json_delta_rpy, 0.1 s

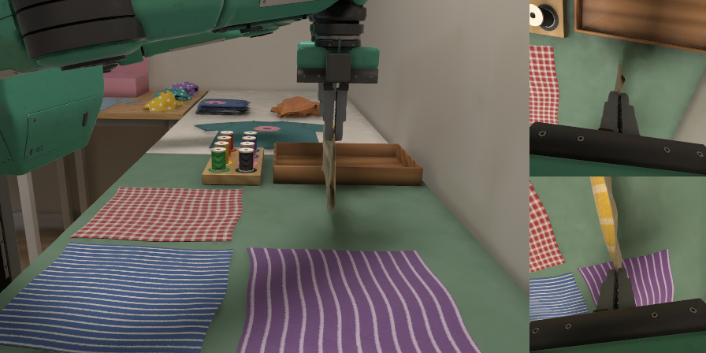R 648 -128 171, 0 0 -100, 100 9 0, 3. L 629 73 171, 0 0 -100, 99 11 0, 3. Base. Camera 664 -848 321, -15 94 -29, 99 16 1

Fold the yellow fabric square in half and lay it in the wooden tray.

{"right": {"grip": 0.05}, "left": {"grip": 0.05}}
